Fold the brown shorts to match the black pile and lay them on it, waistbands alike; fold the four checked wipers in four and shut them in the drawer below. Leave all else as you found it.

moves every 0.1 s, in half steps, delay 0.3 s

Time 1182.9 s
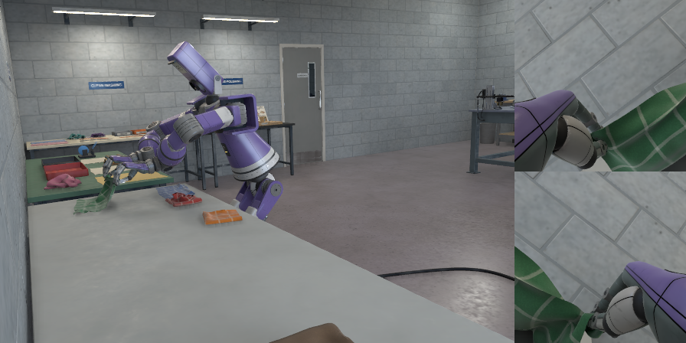C511 R320591740439572467439431461000t519544625i522553627m506544623r487547622e359548837 L349591691439572467565570530000t516450621i522443626m503449623r488451622e432535662

R544532524496500507500e513522509 L544532524496500507500e520556504
R544532524496500507500 L544530524496500507500e529564505
R544530524496500507500 L544530524495500509500e533564507
R544528524497502510500 L544530524495500509500e531560510
R546524525495500509500 L544526524495500509500e530556512
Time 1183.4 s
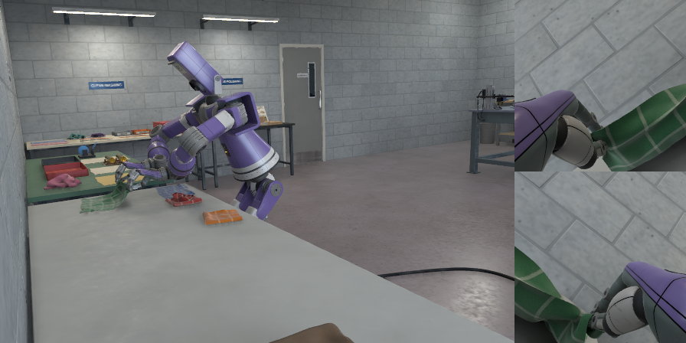C511 R331599746435567465443426463000t519544625i522553627m506544623r487547622e363555840 L360600697435567465561574527000t516450621i522443626m503449623r488451622e437549662

R546522525496500507500 L546522525495500509500e533552511
R544516524496500507500 L546516525498500508500e534546512
R542512523497500505500 L543512521499500506500e535538510
R533508518498500504500 L534508516498500504500e527530508
R525506513 L525506513e521522507
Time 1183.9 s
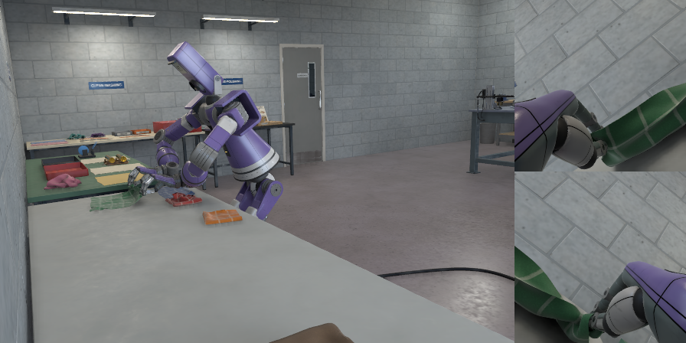C511 R344605753430561462449421466000t519544625i522553627m506544623r487547622e367561843 L373606704430560462555580524000t516450621i522443626m503449623r488451622e446564665

R512502507 L512502507499500502500
hold
hold
hold
hold
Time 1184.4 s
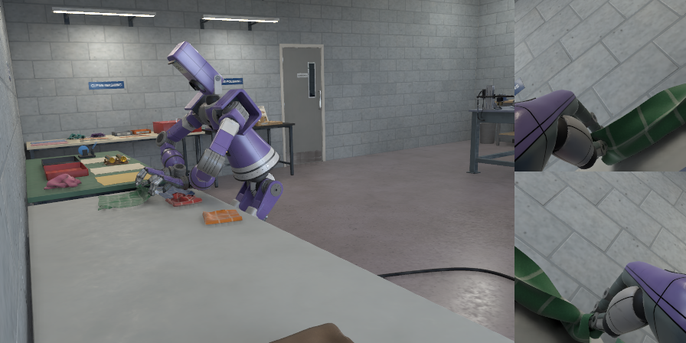C511 R349606756429559462450420467000t519544625i522553627m506544623r487547622e369562844 L378607707429559461554581524000t516450621i522443626m503449623r488451622e451569666

hold
hold
hold
hold
R499500502499500502500
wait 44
Rt500528485i498480491m499499498r500504500
Rt497506495i499498498m498510501r499513501
Rt496486499i500511500m498522503r500517500
Rt496479500i501515499m499520503r500517501
